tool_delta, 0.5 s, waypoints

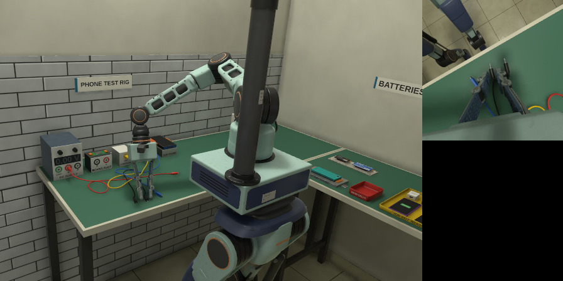R -190 633 1129, 14 94 -31, -91 0 -42, 21. Base. Camera 657, 3 34 94, 100 -8 0

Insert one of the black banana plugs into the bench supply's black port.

R498500505500500501486 B500500500
